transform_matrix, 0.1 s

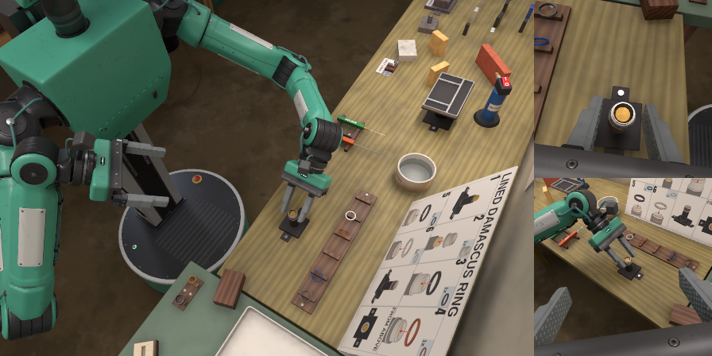R 462 -164 333, 58 62 -52, 74 -68 1, 110. L 632 21 67, 1 -69 -72, -100 -2 0, 41. Camera 938 -356 939, -40 40 -82, 81 58 -11
right matrix: 0.348 0.736 0.581 0.462 0.392 -0.677 0.623 -0.164 0.852 0.011 -0.524 0.333; gripper: 0.110
left matrix: 0.010 -1.000 0.014 0.632 -0.721 -0.016 -0.693 0.021 0.693 -0.003 -0.721 0.067; gripper: 0.041

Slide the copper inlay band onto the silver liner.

right matrix: 0.347 0.736 0.582 0.462 0.393 -0.677 0.622 -0.164 0.852 0.012 -0.524 0.332
left matrix: 0.010 -1.000 0.013 0.632 -0.715 -0.016 -0.699 0.022 0.699 -0.002 -0.715 0.075
